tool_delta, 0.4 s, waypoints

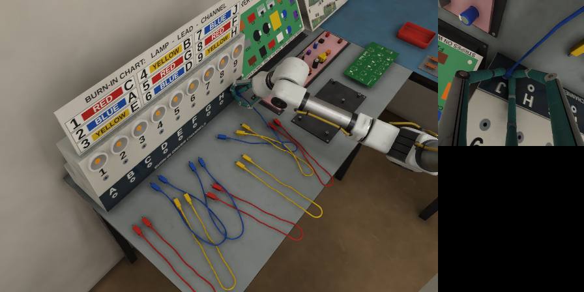R 68 902 861, -49 75 45, -68 -1 -74, 10, tips 0 -19 199, 6 5 197, -4 5 198. Base. Camera 957, 1 82 58, 100 -1 0

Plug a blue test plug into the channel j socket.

R520511448498517497504t500499499i503502500m498502500 B500500500
